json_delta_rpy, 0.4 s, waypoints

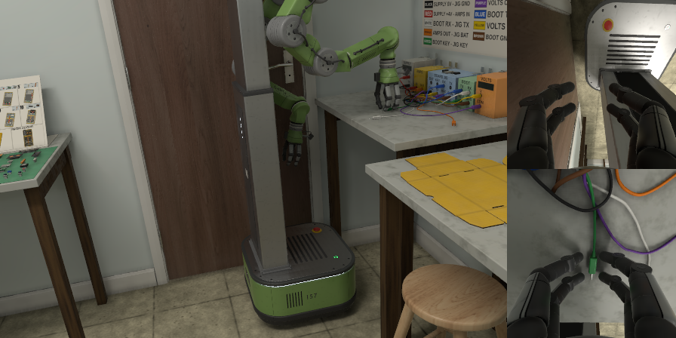R 388 -106 869, -1 0 -100, 4 -100 0, 22, tips 18 -19 146, 18 19 146, -18 19 147, -18 -19 146. L 56 192 600, -25 0 -97, 0 -100 0, 50, tips 18 33 146, 18 -33 146, -18 -33 146, -18 33 146. Base. Camera -407 -1714 1305, 14 93 -35, 98 -19 -10

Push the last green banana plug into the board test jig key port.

{"right": {"position": {"x": 5.8, "y": -0.5, "z": -2.2}, "rotation": {"roll": 0.0, "pitch": -0.3, "yaw": 0.0}, "thumb": {"thumb_x": 0.0, "thumb_y": 0.2, "thumb_z": 0.0}, "index": {"index_x": 0.0, "index_y": -0.3, "index_z": 0.0}, "middle": {"middle_x": 0.0, "middle_y": -0.1, "middle_z": 0.0}, "ring": {"ring_x": 0.0, "ring_y": -0.2, "ring_z": -0.2}}, "left": {"position": {"x": 0.1, "y": 0.0, "z": -0.1}, "thumb": {"thumb_x": 0.0, "thumb_y": -0.2, "thumb_z": 0.0}, "index": {"index_x": 0.0, "index_y": 0.3, "index_z": 0.6}, "middle": {"middle_x": 0.0, "middle_y": 0.3, "middle_z": 0.6}, "ring": {"ring_x": 0.0, "ring_y": -0.3, "ring_z": 0.6}}, "base": {"forward": 0.2, "left": 0.0, "turn_left": 0.0}}
